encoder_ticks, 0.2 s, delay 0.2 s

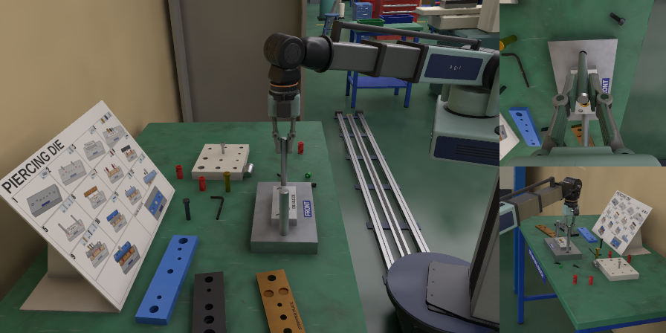R joints -51 101 112 121 0 -101 120, 479 527 150, 0 0 -100, -94 -35 0, 15. Torso joints 614. Base. Camera 175 1352 556, 39 -80 -46, -91 -42 -4
1469,3199,112,121,2048,896,3419,15,614,0,0,2048

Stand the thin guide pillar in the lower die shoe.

1469,3190,111,120,2048,905,3419,8,614,0,0,2048
